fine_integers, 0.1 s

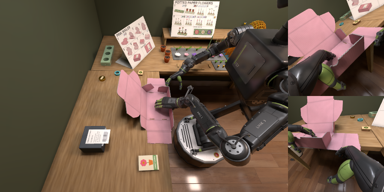R 369 -155 775, 4 67 -74, 100 -9 -4, 81, tips 15 0 124, 21 94 125, 4 96 125, -12 95 122, -27 93 108. L 456 24 791, 8 -22 -97, -93 33 -15, 96, tips 16 8 123, 21 -106 124, 4 -105 126, -13 -107 122, -28 -104 102. Base. Camera 619 548 1533, -2 -63 -77, -100 0 2
36876,-15509,77465,-18874,-16965,-6881,8063,1472,-40,12414,2114,9423,12521,414,9623,12520,-1245,9516,12201,-2710,9299,10777,45621,2372,79078,17492,-25119,3413,9600,1579,776,12332,2132,-10552,12430,447,-10543,12574,-1269,-10724,12182,-2816,-10432,10225,0,0,0

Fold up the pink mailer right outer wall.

35897,-15458,77485,-18888,-16884,-6911,8092,1478,-41,12415,2111,9441,12518,475,9668,12489,-1242,9534,12200,-2768,9527,10675,44695,2017,79506,19407,-23477,3839,9425,1521,754,12316,2204,-10494,12456,541,-9833,12712,-1273,-10716,12186,-2817,-10445,10231,2,-2,-3
